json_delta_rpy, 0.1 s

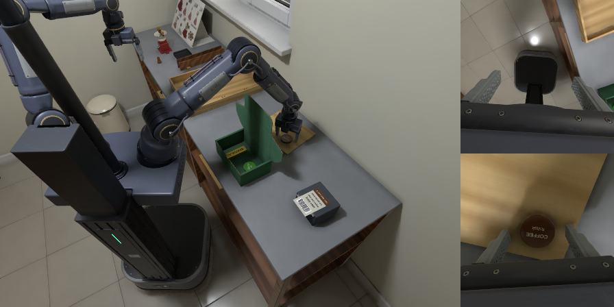R 276 -676 38, 9 -5 -99, -51 -86 0, 85. L 445 21 374, 0 0 -100, 0 -100 0, 110. Base. Camera -569 -480 936, 64 6 -77, 3 -100 -6

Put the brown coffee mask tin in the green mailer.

{"right": {"position": {"x": 0.3, "y": 0.2, "z": -0.9}}}
